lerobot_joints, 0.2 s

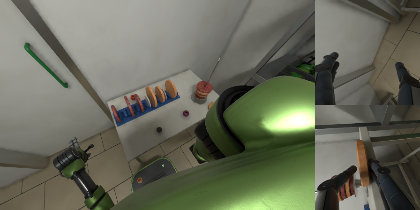R joints 90 7 47 140 -79 36, 244 -720 2, 70 -69 -18, -13 13 -98, 27, tips 0 -34 145, 12 10 156, -12 10 155. L joints 16 -13 124 0 -100 0, 477 334 86, 74 22 -64, -61 -17 -77, 126, tips 0 75 145, 12 -74 147, -12 -74 147. Torso joints 551. Base. Head -29 56. Camera 94 -35 825, 50 -27 -83, -48 -88 0
{"right_j1.pos": 90.4, "right_j2.pos": 6.8, "right_j3.pos": 47.2, "right_j4.pos": 140.2, "right_j5.pos": -78.5, "right_j6.pos": 36.4, "right_grip.pos": 21, "right_thumb_x.pos": 0.0, "right_thumb_y.pos": -33.6, "right_thumb_z.pos": 145.4, "right_index_x.pos": 11.5, "right_index_y.pos": 10.5, "right_index_z.pos": 155.9, "right_middle_x.pos": -11.5, "right_middle_y.pos": 9.9, "right_middle_z.pos": 155.3, "left_j1.pos": 15.9, "left_j2.pos": -13.3, "left_j3.pos": 123.6, "left_j4.pos": -0.2, "left_j5.pos": -99.7, "left_j6.pos": 0.2, "left_grip.pos": 100, "left_thumb_x.pos": 0.0, "left_thumb_y.pos": 75.2, "left_thumb_z.pos": 145.4, "left_index_x.pos": 11.5, "left_index_y.pos": -74.1, "left_index_z.pos": 146.5, "left_middle_x.pos": -11.5, "left_middle_y.pos": -74.1, "left_middle_z.pos": 146.5, "t1.pos": 551.1, "forward.pos": 0.0, "left.pos": 0.0, "turn_left.pos": 0.0, "pan.pos": -28.6, "tilt.pos": 55.6}

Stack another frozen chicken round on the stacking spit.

{"right_j1.pos": 90.4, "right_j2.pos": 6.8, "right_j3.pos": 47.2, "right_j4.pos": 140.2, "right_j5.pos": -78.6, "right_j6.pos": 36.4, "right_grip.pos": 15, "right_thumb_x.pos": 0.0, "right_thumb_y.pos": -18.6, "right_thumb_z.pos": 146.4, "right_index_x.pos": 11.5, "right_index_y.pos": 10.6, "right_index_z.pos": 155.1, "right_middle_x.pos": -11.5, "right_middle_y.pos": 9.9, "right_middle_z.pos": 155.7, "left_j1.pos": 16.0, "left_j2.pos": -13.2, "left_j3.pos": 123.5, "left_j4.pos": -0.1, "left_j5.pos": -99.7, "left_j6.pos": 0.1, "left_grip.pos": 100, "left_thumb_x.pos": 0.0, "left_thumb_y.pos": 75.2, "left_thumb_z.pos": 145.4, "left_index_x.pos": 11.5, "left_index_y.pos": -74.1, "left_index_z.pos": 146.5, "left_middle_x.pos": -11.5, "left_middle_y.pos": -74.1, "left_middle_z.pos": 146.5, "t1.pos": 551.1, "forward.pos": 0.0, "left.pos": 0.0, "turn_left.pos": 0.0, "pan.pos": -28.5, "tilt.pos": 55.7}
